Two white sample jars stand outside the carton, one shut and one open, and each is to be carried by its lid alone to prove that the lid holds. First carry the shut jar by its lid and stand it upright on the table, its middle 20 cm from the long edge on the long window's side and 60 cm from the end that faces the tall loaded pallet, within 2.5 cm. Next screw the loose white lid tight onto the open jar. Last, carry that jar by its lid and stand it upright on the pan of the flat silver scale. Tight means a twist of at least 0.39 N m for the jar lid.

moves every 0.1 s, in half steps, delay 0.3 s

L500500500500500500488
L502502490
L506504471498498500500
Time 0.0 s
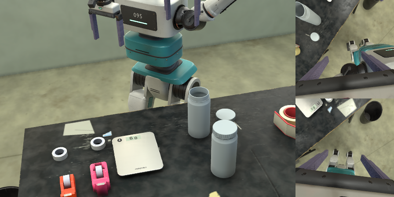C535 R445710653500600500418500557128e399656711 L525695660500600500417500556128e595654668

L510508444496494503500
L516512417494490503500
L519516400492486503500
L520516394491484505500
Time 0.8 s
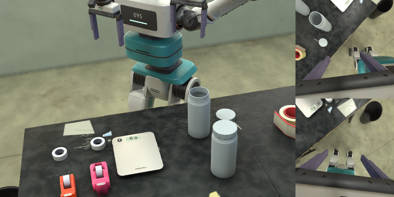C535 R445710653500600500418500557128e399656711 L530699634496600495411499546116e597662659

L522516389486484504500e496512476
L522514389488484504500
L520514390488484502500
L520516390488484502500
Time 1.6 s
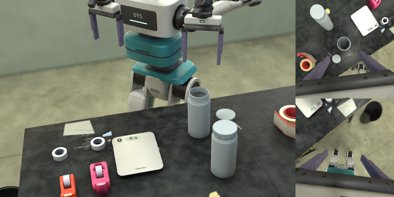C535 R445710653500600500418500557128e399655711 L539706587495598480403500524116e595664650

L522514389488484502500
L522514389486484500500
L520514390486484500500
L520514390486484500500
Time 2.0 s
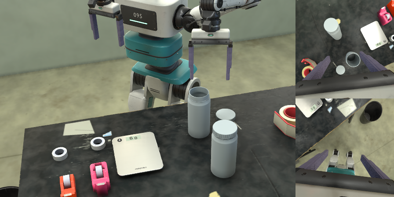C535 R445710653500600500418500557128e399655711 L544709563497596472401500512116e589664643

L520520392488484500500
L519528398488486500500
L512534419490490502500
L506534448492494501500
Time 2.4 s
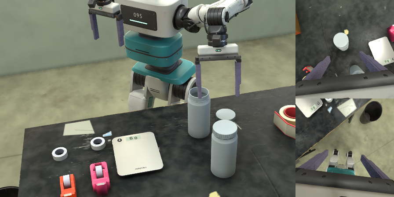C535 R445710653500600500418500557128e399655711 L549713540501594465400500499116e578663634

L502522473
hold
L498500498
hold
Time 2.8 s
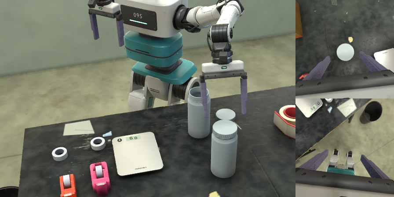C535 R445710653500600500418500557128e399655711 L552721526503592461400500493116e569667625

hold
L499506496
L499518492
L498532486
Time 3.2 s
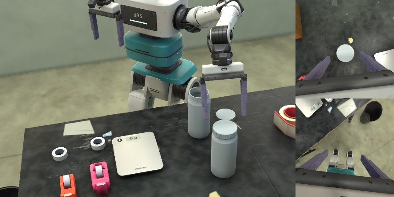C535 R445710653500600500418500557128e399655711 L552721525503591460400500493116e569668625

L497542480
L497540480
L498530486
L499516492
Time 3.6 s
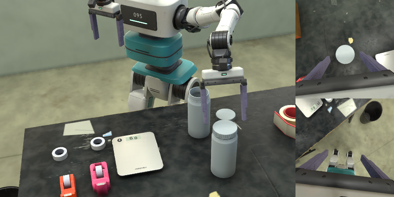C535 R445710653500600500418500557128e399655711 L551726523503591460400500493116e568670623

L500506498
hold
L500500500500500500460
L500500500500500500460
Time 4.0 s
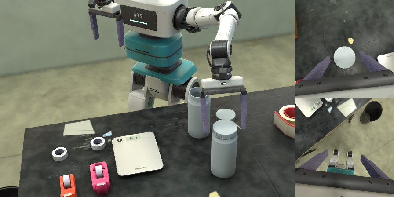C535 R445710653500600500418500557128e399655711 L551732520503592460400500493116e566673621

L500500500500500500460
hold
L500498500500500500460
L500500500500500500460
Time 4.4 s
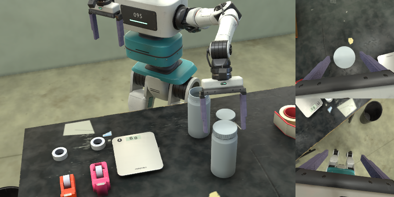C535 R445710653500600500418500557128e399655711 L551732520503591460400500493106e566673621

L500500500500500500490
L500500500500500500490
L500500500500500500490
hold
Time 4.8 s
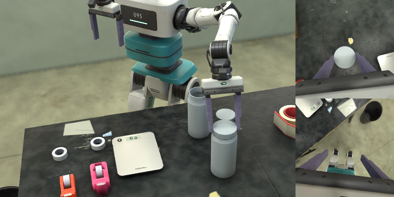C535 R445710653500600500418500557128e399655711 L551732520503591460400500493079e566673621

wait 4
L498482500
L495464507
L474456528500508500500
L453462550500516500500
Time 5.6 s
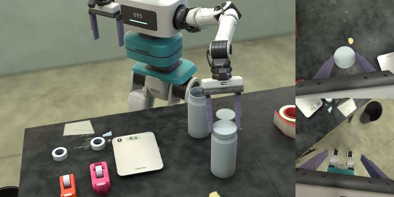C535 R445710653500600500418500557128e399655711 L551731520503592460400500493079e566673621

L439476566500524500500
L430492573500528500500
L427500576502532500500e541496528
L425502576502532500500
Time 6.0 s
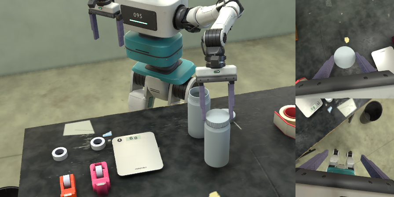C535 R445710653500600500418500557128e399655711 L544723528500591459400500501079e569668625

L427500576502532502500
L427500578502532502500
L429500580502532502500
L431500579500532500500
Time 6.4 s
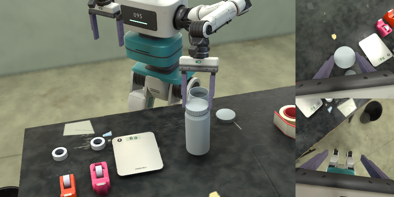C535 R445710653500600500418500557128e399656711 L528723544491591460403501524079e577665631

L440502586500532500500
L455508588502530500500
L474528567502522502500
L488546540502512502500
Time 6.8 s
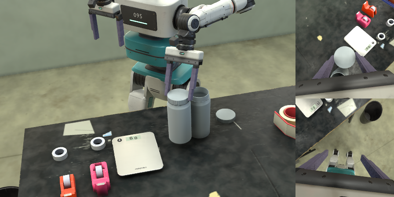C535 R445710653500600500418500557128e399656711 L513723561482591463411501546079e581665635

L495546519
L499528506502502500500
L500514500
hold
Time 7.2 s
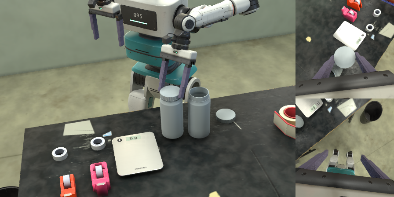C535 R445710653500600500418500557128e399656711 L508729574476591466418500558079e587668637

hold
L502504500
hold
L500504500500500500525
hold
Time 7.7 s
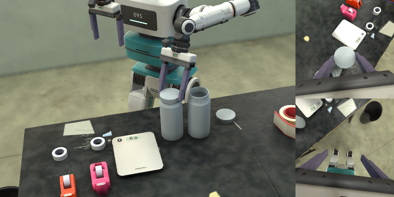C535 R445710653500600500418500557128e399655711 L507732574476591467419500558079e587669637

hold
hold
hold
hold
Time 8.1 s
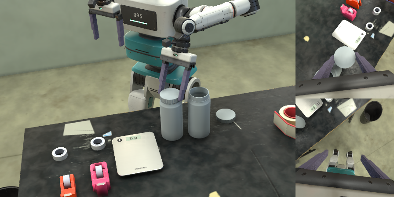C535 R445710653500600500418500557128e399656711 L507732574476591467419500558079e587669637

L502496500
L505482503
L512464510500500500506
L532446521502498498500
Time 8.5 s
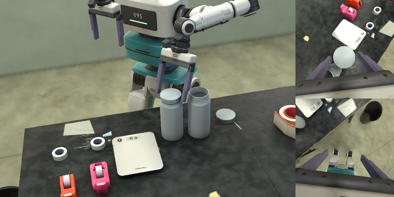C535 R445710653500600500418500557128e399656711 L507732574476591467419500558104e587669637

L555440532506496497500
L583462538511492492500
L603488541517488489500
L609500540520486487500
